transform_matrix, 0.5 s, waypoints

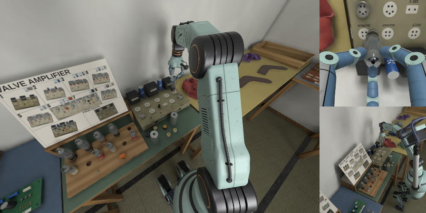R 515 -235 202, -1 1 -100, 49 87 0, 25, tips 0 -19 145, 18 11 146, -18 10 146. Base. Camera 43 169 629, 55 -34 -77, -52 -85 0
matrix: -0.874 0.486 -0.014 0.515 0.486 0.874 0.010 -0.235 0.018 0.002 -1.000 0.202; gripper: 0.025; thumb: 0.000 -0.019 0.145; index: 0.018 0.011 0.146; middle: -0.018 0.010 0.146
base: 0.000 0.000 0.000

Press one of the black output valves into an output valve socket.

matrix: -0.877 0.480 -0.009 0.521 0.480 0.877 -0.003 -0.260 0.006 -0.007 -1.000 0.184; gripper: 0.010; thumb: 0.000 0.008 0.128; index: -0.018 -0.010 0.117; middle: 0.017 -0.009 0.118
base: -0.001 0.001 0.001
